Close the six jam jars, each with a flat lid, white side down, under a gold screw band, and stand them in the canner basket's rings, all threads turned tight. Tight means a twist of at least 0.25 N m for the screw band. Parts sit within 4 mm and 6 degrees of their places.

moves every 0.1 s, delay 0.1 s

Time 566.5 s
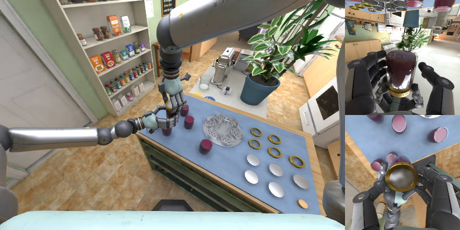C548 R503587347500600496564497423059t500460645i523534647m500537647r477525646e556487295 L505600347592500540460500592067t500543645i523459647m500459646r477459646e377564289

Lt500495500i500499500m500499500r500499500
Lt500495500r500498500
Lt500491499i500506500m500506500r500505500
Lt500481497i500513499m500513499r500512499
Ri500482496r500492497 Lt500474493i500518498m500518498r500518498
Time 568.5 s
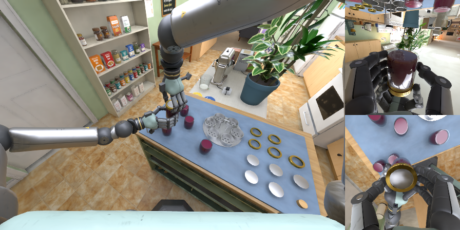C548 R504587348500600500564500423068t500455644i523538647m500541647r477530646e557486294 L504600347591500540460500591060t500538645i523461647m500461647r477461647e377564289

Rt500495501m500504500r500517501
Rt500500501m500501500r500508501
Rt500503500r500500501
Rt500505500i500496500m500496500r500494500
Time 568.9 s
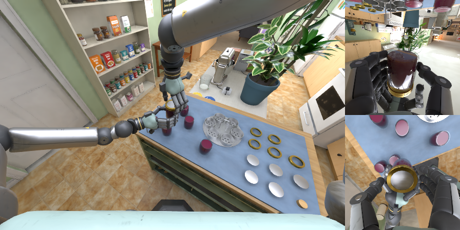C548 R504586348500600502564501423078t500451645i523545647m500546647r477547647e557486294 L504600347591500540460500591060t500538645i523461647m500461647r477461647e377564289

Rt500508500i500493500m500493500r500491500
Rt500510500i500490500m500490500r500489500
Rt500510500i500489500m500489500r500489500
Rt500510500i500495500m500490500r500495500
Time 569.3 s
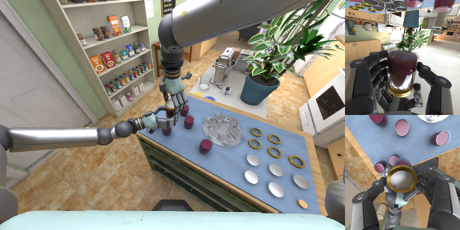C548 R504586348500600502564501423064t500458645i523536647m500539647r477537647e557486294 L504600347592500540460500592060t500538645i523461647m500461647r477461647e377564289

Rt500498500i500495500m500501500r500495500
Rt500504499i500498499m500497499r500498499
Rt500515497i500493498m500491498r500493498
Rt500527494i500488498m500485498r500489498
Rt500529493i500487497m500484498r500488498
Rt500529493i500486498m500482498r500487498
Ri500485497m500481497r500487497
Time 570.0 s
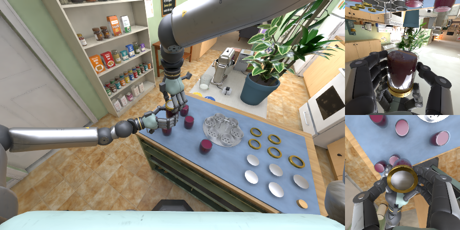C548 R504586348500600501564501423061t500460645i523532646m500539647r477531646e557486294 L505600347592500540460500592060t500538645i523461647m500461647r477461647e377564289

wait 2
R501499498500512501500
R501500498500525501500
R502501499500540500500
R502501499500552500500e503511511
